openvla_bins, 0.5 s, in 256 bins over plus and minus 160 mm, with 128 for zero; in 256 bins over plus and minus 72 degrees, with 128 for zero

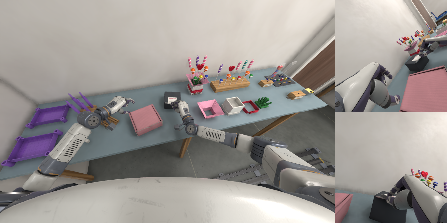R 34 -50 753, -55 -27 79, 9 -96 -27, 0, tips 15 42 124, 16 53 126, 6 44 69, -10 40 62, -21 39 56. L -221 -28 661, 30 12 95, -45 89 3, 32, tips 15 -14 125, 15 -79 126, 7 -44 75, -10 -40 66, -22 -39 59. Base. Head 0 54. Camera 669, 0 -59 -81

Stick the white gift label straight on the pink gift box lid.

128 102 115 128 128 128 0 127 127 129 128 128 128 128 128 127 128 129 127 128 129 127 128 128 128 128 128 128 86 128 128 128 128 128 128 128 128 128 128 128 128 128 128 128 128 128 128 128 128
